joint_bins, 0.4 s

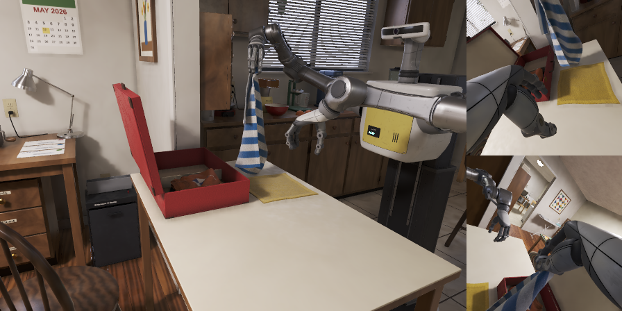R joints 66 99 -29 111 139 -57 -22, 538 -308 478, 21 37 -91, 46 78 42, 0, tips 17 45 135, 27 55 136, 2 53 136, -11 49 131. L joints 77 65 -61 132 88 -53 28, 523 56 252, -9 -13 -99, -48 87 -7, 63, tips 12 -12 134, 25 -90 135, 7 -91 136, -11 -91 132. Torso joints 653. Base. Camera 1116 864 522, -36 -88 -30, -93 37 3

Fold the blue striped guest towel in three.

140 111 130 117 125 111 130 0 128 128 128 128 128 128 128 128 128 128 128 128 121 135 138 122 137 142 153 155 128 128 128 128 128 128 128 128 128 128 128 128 128 128 128 128
